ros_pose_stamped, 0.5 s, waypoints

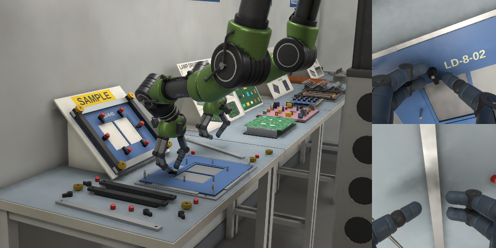R 444 -352 34, 1 2 -100, 40 91 2, 29, tips 0 -24 130, 12 22 130, -12 22 130. L 427 -9 29, 0 0 -100, -41 -91 0, 20, tips 0 20 145, 12 -17 146, -12 -18 146. Base. Camera -227 1228 468, 43 -88 -22, -89 -45 3
right_pose: {position: {x: 0.4439, y: -0.3524, z: 0.0336}, orientation: {x: 0.207, y: 0.978, z: 0.009, w: 0.003}}
right_gripper: {position: 0.0288}
right_thumb: {thumb_x: 0.0000, thumb_y: -0.0237, thumb_z: 0.1297}
right_index: {index_x: 0.0115, index_y: 0.0222, index_z: 0.1303}
right_middle: {middle_x: -0.0115, middle_y: 0.0222, middle_z: 0.1303}
left_pose: {position: {x: 0.4272, y: -0.0086, z: 0.0289}, orientation: {x: -0.977, y: 0.212, z: -0.001, w: 0.002}}
left_gripper: {position: 0.0204}
left_thumb: {thumb_x: 0.0000, thumb_y: 0.0198, thumb_z: 0.1446}
left_index: {index_x: 0.0115, index_y: -0.0172, index_z: 0.1461}
left_middle: {middle_x: -0.0115, middle_y: -0.0181, middle_z: 0.1461}
base: {forward: 0.0000, left: 0.0000, turn_left: 0.000}

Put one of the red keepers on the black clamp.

right_pose: {position: {x: 0.4436, y: -0.3527, z: 0.0343}, orientation: {x: 0.204, y: 0.979, z: 0.007, w: 0.005}}
right_gripper: {position: 0.0296}
right_thumb: {thumb_x: 0.0000, thumb_y: -0.0239, thumb_z: 0.1298}
right_index: {index_x: 0.0115, index_y: 0.0229, index_z: 0.1304}
right_middle: {middle_x: -0.0115, middle_y: 0.0229, middle_z: 0.1304}
left_pose: {position: {x: 0.4317, y: 0.0719, z: 0.0989}, orientation: {x: -0.988, y: 0.155, z: -0.002, w: 0.002}}
left_gripper: {position: 0.0194}
left_thumb: {thumb_x: 0.0000, thumb_y: 0.0189, thumb_z: 0.1456}
left_index: {index_x: 0.0115, index_y: -0.0178, index_z: 0.1470}
left_middle: {middle_x: -0.0115, middle_y: -0.0177, middle_z: 0.1470}
base: {forward: -0.0002, left: 0.0002, turn_left: 0.000}
